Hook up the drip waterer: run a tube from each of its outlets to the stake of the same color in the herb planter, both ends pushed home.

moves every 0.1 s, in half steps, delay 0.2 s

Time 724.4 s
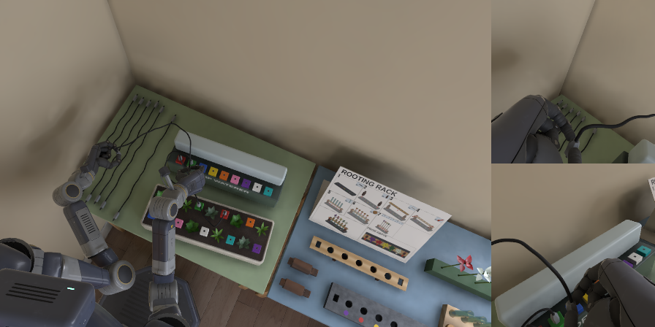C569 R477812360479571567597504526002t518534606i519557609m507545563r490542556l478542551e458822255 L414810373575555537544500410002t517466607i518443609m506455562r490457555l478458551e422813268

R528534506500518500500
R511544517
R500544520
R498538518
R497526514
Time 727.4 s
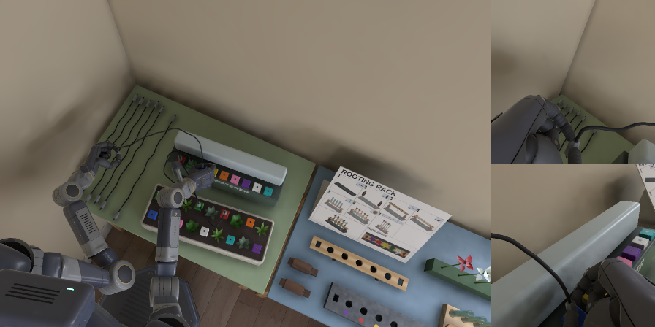C569 R486835373493569572599498512002t518534606i519557608m507545563r490543556l478542551e460821257 L414810373575555537544500410002t517466607i518443609m506455562r490457555l478458551e422813268

R500512500493514507500
R498512496513512509500
R498512496501502508500
R498510498482492504500 Lt500490495i502511493
R498510500488492499500
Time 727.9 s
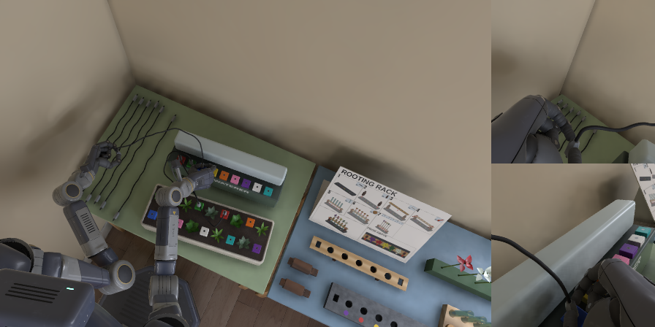C569 R486836373495569572600500507002t519534607i518557608m507545563r490543556l478542551e459821258 L414810373575555536544500410002t517466607i518443609m506455562r490457555l478458551e422813268

R496510498504496494500 L500500500
hold
R498508498502500498500
hold
hold
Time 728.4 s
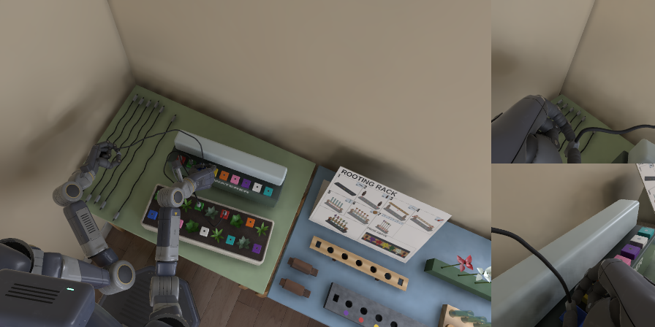C569 R486836373493571570599499511002t519534607i518557608m507545563r490543556l478542551e460821258 L414810373575555537544500410002t516466607i518443609m506455562r490457555l478458551e422813268

hold
R496510498506494497500
R494512497511490493500
R496512500494498496500
R498510502480508502500
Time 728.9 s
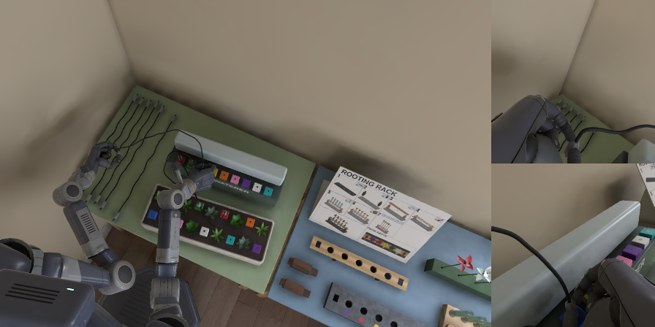C569 R486836373493569572599497513002t519534607i518557608m507545563r490543556l478542551e460821256 L414810373575555537544500410002t516466607i518443609m506455562r490457555l478458551e422813268

R498512500493512507500
R498512498511512509500
R500512498501504508500
R500510500483494507500
R498510500488492499500
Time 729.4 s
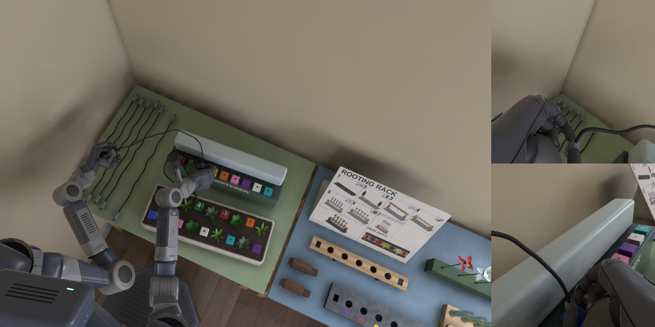C569 R486836373495569572600500507002t519534607i518557608m507545563r490543556l478542551e459821258 L414810373575555537544500410002t516466607i518443609m506455562r490457555l478458551e422813268

R496512500503496494500
R494512497506498497500
R496512498502500498500
R496512498500500500500
hold
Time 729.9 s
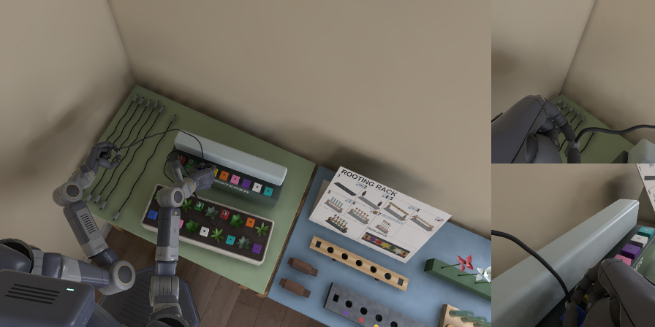C569 R486836373493571570599500511002t519533607i518557608m507545563r490543556l478542551e460821258 L414809373575555537544500410002t516466607i518443609m506455562r490457555l478458551e422813268

Rt500516491i504483488
R496510500t499506498i501493497
R498508500t500499500i500501500
R498504498t500497500i500502500
R498500498t500496500i500504500
R498486500t500496500
R500474500t500498500
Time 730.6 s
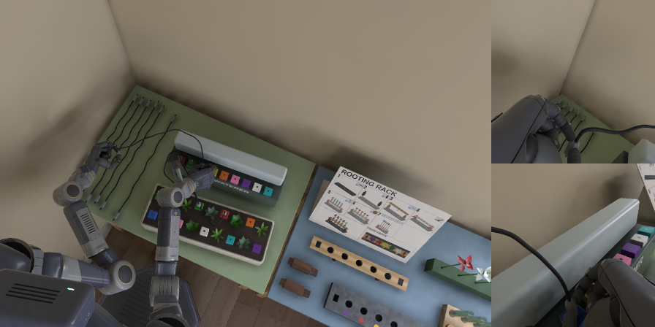C569 R486837373493571570599500511005t519532607i518559608m507545563r490543556l478542551e460821258 L414810373575555537544500410002t516466607i518443609m506455562r490457555l478458551e422813268

R500470500t499501500i499503500m500499505r500498503l501498502
R502472500m500498507r500499503l500499503
R502482500m500498508r500498507l501498505
Rt499501500m500500506r500499504l500499503
R500498498m500501504l501498503
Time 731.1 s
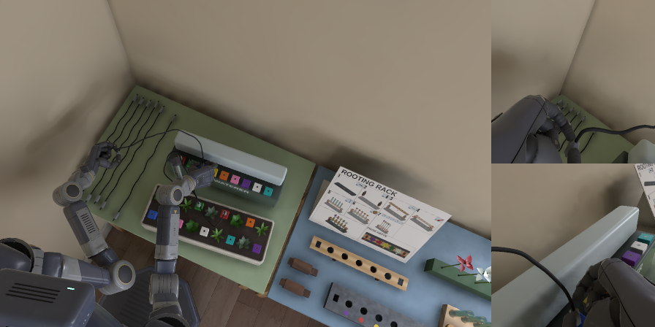C569 R486831373493571570599500511008t518530607i518563608m507543569r490542559l478541553e459820260 L414810373575555537544500410002t516466607i518443609m506455562r490457555l478458551e422813268

Rr500500502l501499503
Rt500504500i501495500m500500502r500499504l501500504
Rt500505500
Ri501495500r500500502
R500498498i501494500
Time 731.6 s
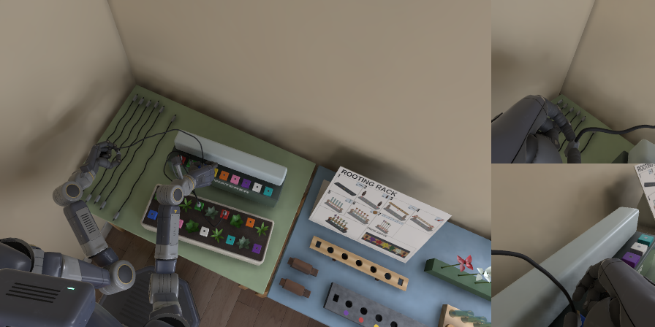C569 R486831374493571570599500511005t518533606i518561608m507543574r490540565l479539559e459820260 L414810373575555537544500410002t516466607i518443609m506455562r490457555l478458551e422813268

Ri500495500
Rt500501500i500495500
Rt500502500i500495499
Rt500503500i501495499
Ri501495498
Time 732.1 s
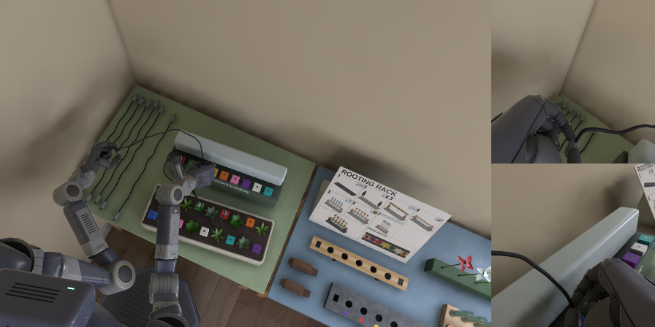C569 R486831374493571570599500511000t518536607i519554609m507543574r490540566l479539560e459820260 L414810373575555537544500410002t516466607i518443609m506455562r490457555l478458551e422813268

Rt500505500i501494498 Lt502490495
Rt500501499i500498499
Rt501512493i502488492m500500498r500500499l500500498
Rt503522483i505479482m500500497r500500497
Rt505529476i507474475m500500497l501500497
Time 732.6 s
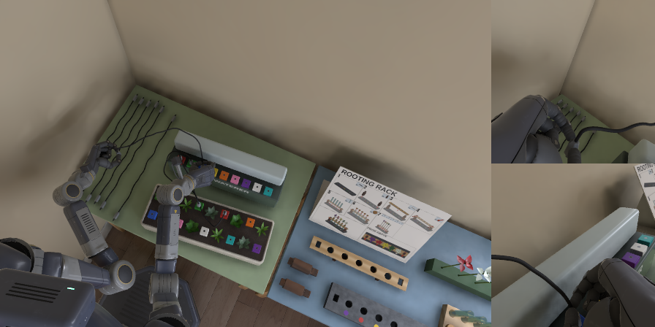C569 R486830374493571570599500511000t518537607i519552609m507543574r490540566l479539560e459820260 L414810373575555537544500410002t516466607i518443608m506455562r490457555l478458551e422813268

Rm500500497r500500497
Rm500500497r500500497l501500497
Rm500500497
R500498498m500500497r500500497l500500498
R500500498t505528477m500500497r500500497l500500498
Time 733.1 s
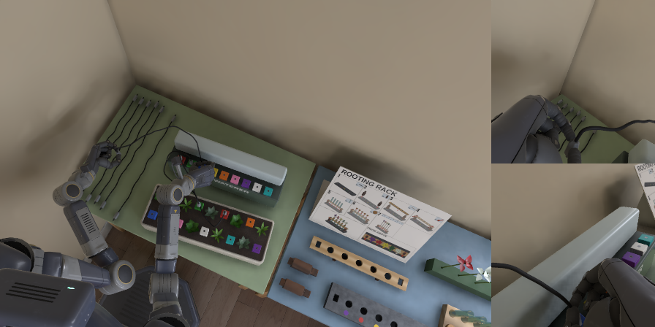C569 R486831374493571570599500511000t518539606i519551608m507543570r490540562l479539556e459820260 L414810373575555537544500410002t516466607i518443608m506455562r490457555l478458551e422813268

R500502496m500500497l500500498
R500508496500498500500i507475476m500500497r500501497l500501498
R500514496500490500500m500500497l500501498
R500520496498484500500m500501498
R501528494498496500500r500501499l500501499
R503534494498516500500m500501499l500501499
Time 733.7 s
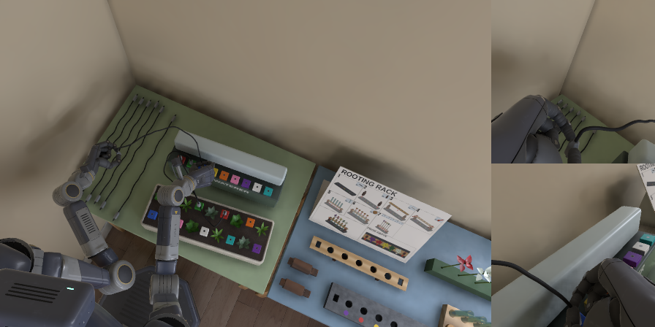C569 R486831373489571570599499515000t518540606i519551608m507543564r490541557l479540552e460821258 L414809373575555537544500410002t516466607i518443608m506455562r490457555l478458551e422813268

R501538494496526500500r499502499
R502540496494524501500t505527479
R504534496496504502500
R507532493496486500500i506475478
R505530492494476499500
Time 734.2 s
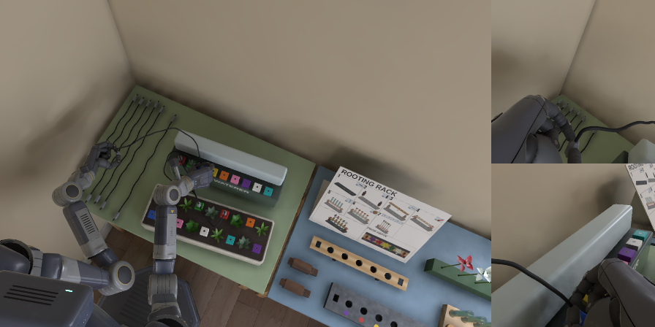C569 R486833373498570571600499504000t518540605i519551607m507545563r490542556l478541551e458819260 L414810373575555537544500410002t516466607i518443608m506455562r490457555l478458551e422813268

R503526494494478499500
R503524494496496500500
R503522494496514500500
R502522496496514502500
hold
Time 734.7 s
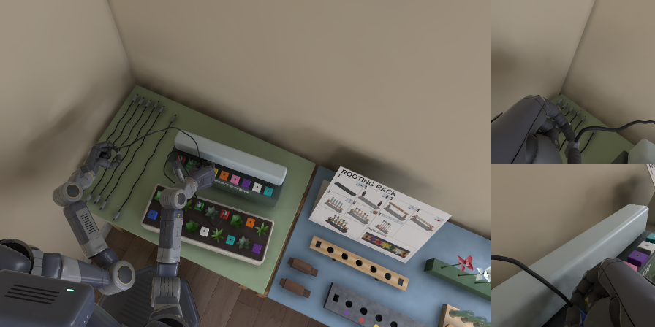C569 R485833373489570570599499517000t518540605i520551606m507545563r490543556l478541551e460821258 L414810373575555537544500410002t516466607i518443608m506455562r490457555l478458551e422813268

R503522494496502500500
hold
hold
R503514494 Lt502489495
R503508494t503519487i504483486m500500502r500499502l500499501 Lt502488495i502512493
